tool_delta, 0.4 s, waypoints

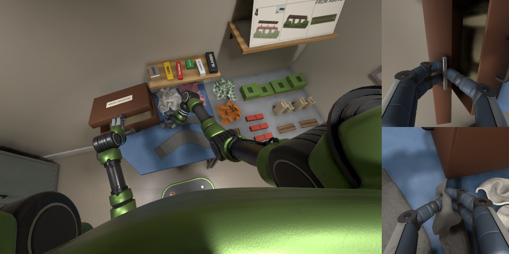R -141 875 423, -66 75 5, -10 -16 98, 0, tips 0 -4 142, 12 9 147, -12 8 146. L -364 735 369, -21 39 90, 10 92 -38, 0, tips 0 8 142, 12 -11 145, -12 -8 144. Base. Camera 939, 0 91 41, 100 0 0

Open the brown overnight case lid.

R507500511500500500501t500519488i500479488m500481491 L500502500499500500499t500479488i500518492m500518491 B500500500
